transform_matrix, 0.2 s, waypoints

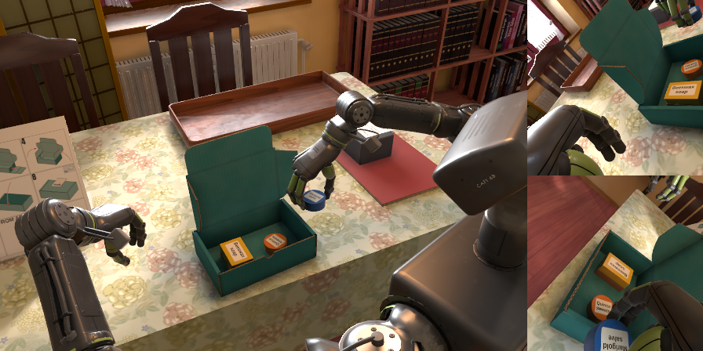R 450 -65 874, 0 -1 -100, 28 96 -1, 47, tips 15 13 124, 24 76 125, 6 76 125, -11 43 56, -22 42 51. L 525 341 926, 9 -15 -99, -54 83 -17, 28, tips 15 -26 124, 24 -69 125, 6 -68 125, -10 -40 66, -21 -39 59. Base. Camera -143 529 1544, 64 -50 -58, -63 -77 -5
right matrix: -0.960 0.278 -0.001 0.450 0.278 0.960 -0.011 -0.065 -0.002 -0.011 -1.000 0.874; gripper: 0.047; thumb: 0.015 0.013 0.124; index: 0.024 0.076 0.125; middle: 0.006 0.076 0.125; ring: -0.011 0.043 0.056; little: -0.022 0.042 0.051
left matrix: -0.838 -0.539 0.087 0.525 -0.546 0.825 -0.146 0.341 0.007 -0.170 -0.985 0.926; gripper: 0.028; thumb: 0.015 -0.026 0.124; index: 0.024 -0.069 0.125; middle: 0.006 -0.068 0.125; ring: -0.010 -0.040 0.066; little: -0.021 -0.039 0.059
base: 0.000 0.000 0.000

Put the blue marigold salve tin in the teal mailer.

right matrix: -0.966 0.260 0.003 0.466 0.260 0.966 -0.010 -0.013 -0.005 -0.008 -1.000 0.869; gripper: 0.032; thumb: 0.016 0.025 0.123; index: 0.023 0.071 0.125; middle: 0.006 0.068 0.124
left matrix: -0.838 -0.539 0.087 0.525 -0.546 0.825 -0.146 0.341 0.007 -0.170 -0.985 0.927; index: 0.024 -0.068 0.125; little: -0.021 -0.040 0.059
